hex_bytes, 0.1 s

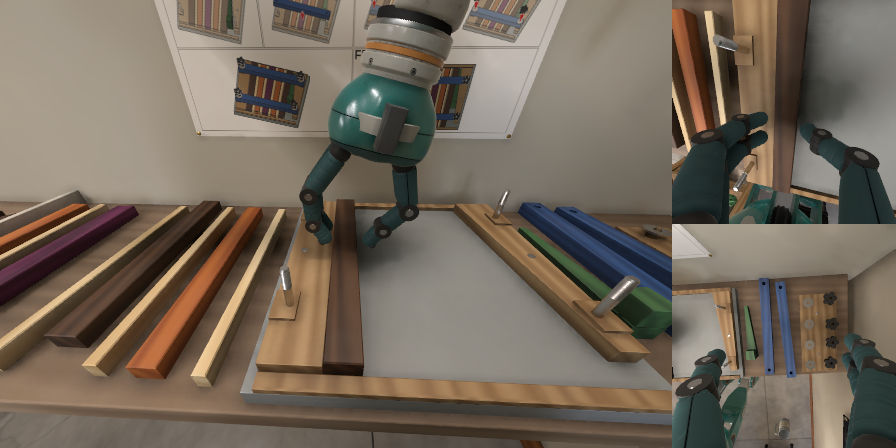R 399 -43 181, 1 97 26, 100 0 -5, 126, tips 0 -75 146, 12 74 147, -12 74 147. L 15 145 208, -22 98 2, 98 22 -4, 35, tips 0 26 145, 12 -26 147, -12 -26 146. Base. Head 9 33. Camera 211, 0 55 84, 100 0 0

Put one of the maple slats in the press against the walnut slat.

8008008008008008000008008008008008008008008008007FF761810800800800CE4800800800800800800800800800800800800800800
